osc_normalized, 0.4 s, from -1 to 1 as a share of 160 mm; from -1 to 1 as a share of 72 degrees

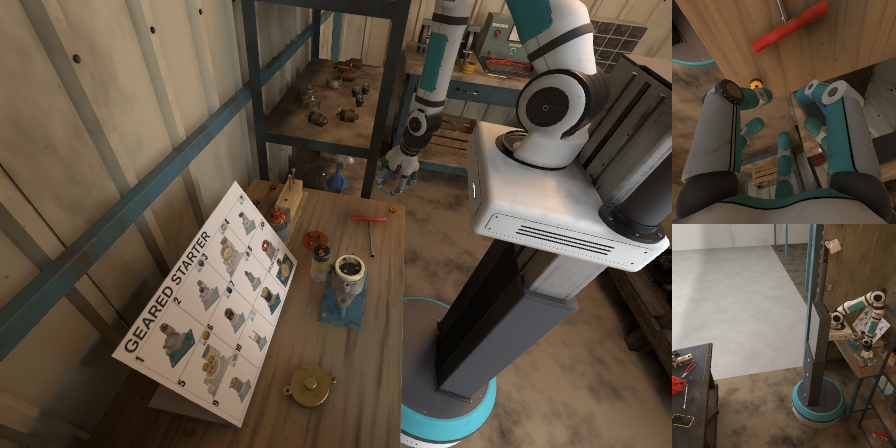R 327 -193 897, 19 -14 -97, 43 -88 21, 55, tips 0 -35 146, 34 -11 146, 21 29 146, -21 29 146, -34 -11 146. Camera 325 665 1498, 14 -70 -70, -96 -27 8

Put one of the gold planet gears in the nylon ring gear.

[-0.021, -0.158, -0.036, -0.049, -0.043, 0.001, 0.31, 0.000, 0.000, 0.000, 0.000, 0.000, 0.000, 0.000, 0.000, 0.000, 0.000, 0.000, 0.000, 0.000, 0.000, 0.000]
